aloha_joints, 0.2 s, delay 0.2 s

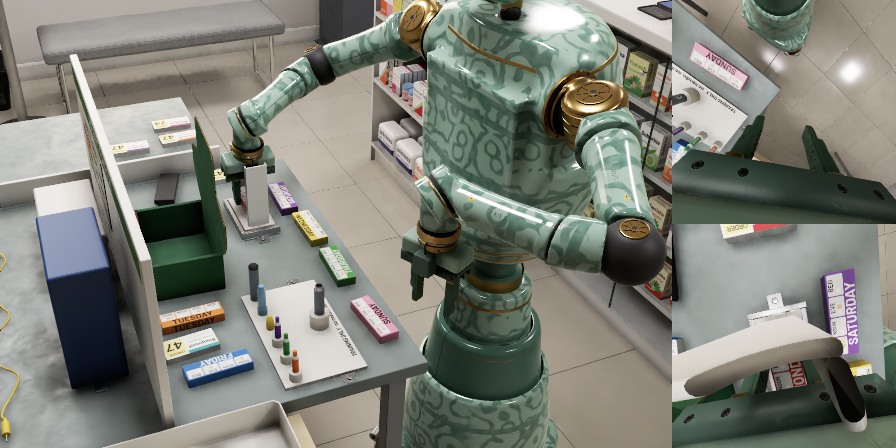R joints 40 56 -49 101 93 -116 -9, 420 -381 52, -2 -17 -98, -99 12 0, 39. L joints 76 61 -81 129 114 -110 123, 351 243 161, -1 0 -100, -34 94 0, 54. Torso joints 398. Base. Camera 1023 1107 1023, -41 -73 -55, -87 49 1
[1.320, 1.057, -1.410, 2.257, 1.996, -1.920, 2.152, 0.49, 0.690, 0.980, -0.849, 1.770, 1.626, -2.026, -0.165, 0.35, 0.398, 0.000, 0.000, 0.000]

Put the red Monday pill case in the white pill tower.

[1.321, 1.052, -1.411, 2.252, 1.997, -1.921, 2.153, 0.49, 0.662, 0.958, -0.850, 1.732, 1.567, -1.975, -0.207, 0.26, 0.398, 0.000, 0.000, 0.000]
